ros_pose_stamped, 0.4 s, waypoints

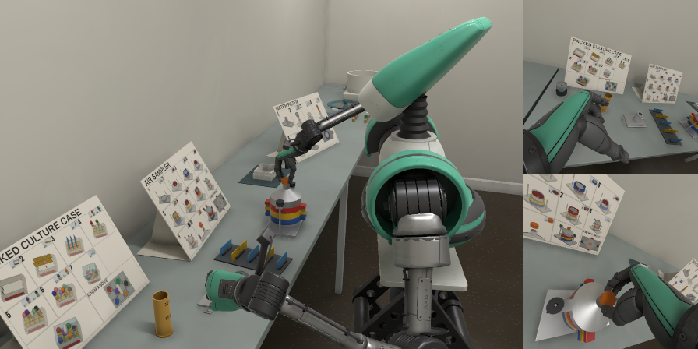R 375 -474 176, -1 -1 -100, 82 -58 0, 22, tips 14 27 124, 23 64 126, 5 64 125, -10 43 56, -22 42 51. L 377 284 242, 0 -82 -57, -100 1 -1, 68, tips 15 9 124, 15 -103 125, 6 -44 74, -10 -40 66, -21 -39 60. Base. Camera 154 1136 828, 17 -92 -36, -98 -18 -1
right_pose: {position: {x: 0.3745, y: -0.4744, z: 0.1765}, orientation: {x: 0.888, y: 0.460, z: -0.006, w: 0.004}}
right_gripper: {position: 0.0219}
right_thumb: {thumb_x: 0.0139, thumb_y: 0.0271, thumb_z: 0.1241}
right_index: {index_x: 0.0233, index_y: 0.0639, index_z: 0.1256}
right_middle: {middle_x: 0.0051, middle_y: 0.0641, middle_z: 0.1246}
right_ring: {ring_x: -0.0101, ring_y: 0.0430, ring_z: 0.0560}
right_little: {little_x: -0.0218, little_y: 0.0417, little_z: 0.0510}
left_pose: {position: {x: 0.3775, y: 0.2842, z: 0.2417}, orientation: {x: 0.622, y: -0.630, z: 0.329, w: 0.328}}
left_gripper: {position: 0.0679}
left_thumb: {thumb_x: 0.0150, thumb_y: 0.0095, thumb_z: 0.1238}
left_index: {index_x: 0.0146, index_y: -0.1030, index_z: 0.1245}
left_middle: {middle_x: 0.0062, middle_y: -0.0438, middle_z: 0.0739}
left_ring: {ring_x: -0.0101, ring_y: -0.0400, ring_z: 0.0659}
left_little: {little_x: -0.0212, little_y: -0.0389, little_z: 0.0596}
base: {forward: 0.0000, left: 0.0000, turn_left: 0.000}

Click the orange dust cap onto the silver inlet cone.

right_pose: {position: {x: 0.3745, y: -0.4743, z: 0.1642}, orientation: {x: 0.888, y: 0.460, z: -0.006, w: 0.004}}
right_gripper: {position: 0.0071}
right_thumb: {thumb_x: 0.0183, thumb_y: 0.0611, thumb_z: 0.1101}
right_index: {index_x: 0.0207, index_y: 0.0446, index_z: 0.1185}
right_middle: {middle_x: 0.0050, middle_y: 0.0483, middle_z: 0.1171}
right_ring: {ring_x: -0.0102, ring_y: 0.0432, ring_z: 0.0558}
right_little: {little_x: -0.0214, little_y: 0.0417, little_z: 0.0510}
left_pose: {position: {x: 0.3775, y: 0.2842, z: 0.2416}, orientation: {x: 0.622, y: -0.630, z: 0.329, w: 0.328}}
left_gripper: {position: 0.0676}
left_thumb: {thumb_x: 0.0149, thumb_y: 0.0096, thumb_z: 0.1241}
left_index: {index_x: 0.0146, index_y: -0.1030, index_z: 0.1246}
left_middle: {middle_x: 0.0062, middle_y: -0.0435, middle_z: 0.0735}
left_ring: {ring_x: -0.0102, ring_y: -0.0401, ring_z: 0.0657}
left_little: {little_x: -0.0215, little_y: -0.0387, little_z: 0.0597}
